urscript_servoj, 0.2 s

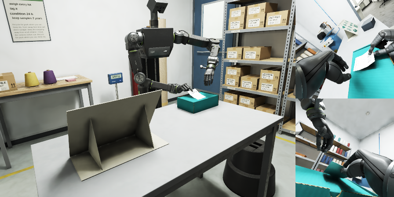R joints 7 0 -67 72 -104 -68 132, 435 95 914, 89 24 -38, 44 -24 87, 0, tips 13 38 103, 14 45 105, 6 38 53, -9 36 47, -19 36 43. L joints 60 64 -89 108 77 -21 -10, 488 183 964, 13 -17 -98, -61 76 -21, 13, tips 13 -27 104, 17 -52 105, 4 -52 105, -11 -53 102, -23 -54 92. Torso joints 844. Base. Camera 1536 -723 1281, -88 37 -29, 40 91 -5
servoj([0.1210, -0.0004, -1.1720, 1.2489, -1.8237, -1.1839, 2.3073]) # right
rq_move(255) # right
set_thumb([0.013, 0.038, 0.103]) # right
set_index([0.014, 0.045, 0.105]) # right
set_middle([0.006, 0.038, 0.053]) # right
set_ring([-0.009, 0.036, 0.047]) # right
set_little([-0.019, 0.036, 0.043]) # right
servoj([1.0553, 1.1167, -1.5522, 1.8815, 1.3441, -0.3654, -0.1730]) # left
rq_move(214) # left
set_thumb([0.013, -0.027, 0.104]) # left
set_index([0.017, -0.052, 0.105]) # left
set_middle([0.004, -0.052, 0.105]) # left
set_ring([-0.011, -0.053, 0.102]) # left
set_little([-0.023, -0.054, 0.092]) # left
set_torso([0.844])
set_base([0.000, 0.000, 0.0000])

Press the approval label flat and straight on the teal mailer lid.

servoj([0.1192, -0.0014, -1.1739, 1.2415, -1.8246, -1.1873, 2.3129]) # right
rq_move(253) # right
set_thumb([0.020, 0.055, 0.095]) # right
set_index([0.018, 0.025, 0.095]) # right
set_middle([0.005, 0.038, 0.052]) # right
set_ring([-0.009, 0.036, 0.046]) # right
set_little([-0.018, 0.036, 0.043]) # right
set_thumb([0.013, -0.027, 0.105]) # left
set_middle([0.004, -0.053, 0.105]) # left
set_ring([-0.011, -0.052, 0.102]) # left
set_base([0.000, 0.000, -0.0003])
